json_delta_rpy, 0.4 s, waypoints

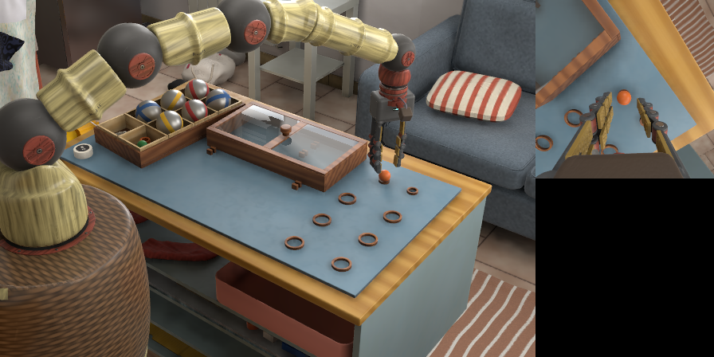R 785 -324 72, 0 0 -100, 78 -62 0, 43. Base. Camera -671 -1022 1045, 68 49 -54, 58 -81 0

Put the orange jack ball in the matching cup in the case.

{"arm": {"position": {"x": 1.7, "y": 2.4, "z": -1.6}, "rotation": {"roll": 0.0, "pitch": 0.0, "yaw": -0.1}}}
